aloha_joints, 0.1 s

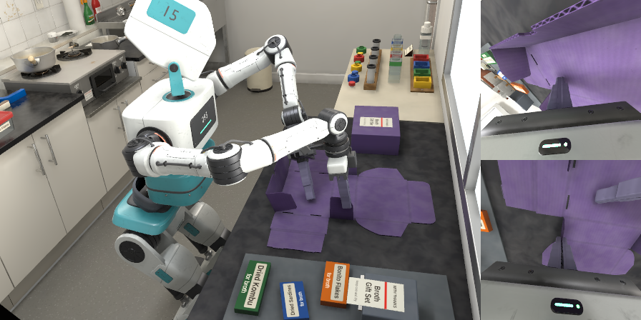R joints 102 21 -94 67 -87 88 -136, 606 -132 61, 18 1 -98, -4 100 0, 2. L joints 118 22 -125 108 91 -21 84, 492 -58 19, 31 -58 -75, 18 81 -56, 0. Torso joints 200. Base. Camera 674 -1188 832, -29 81 -51, 95 29 -8
[2.060, 0.376, -2.190, 1.878, 1.591, -0.369, 1.459, 0.00, 1.780, 0.372, -1.633, 1.172, -1.518, 1.530, -2.377, 0.02, 0.200, 0.000, 0.000, 0.000]

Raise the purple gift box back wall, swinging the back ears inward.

[2.047, 0.362, -2.199, 1.868, 1.597, -0.382, 1.451, 0.00, 1.785, 0.381, -1.633, 1.194, -1.524, 1.528, -2.365, 0.00, 0.199, 0.000, 0.000, 0.000]
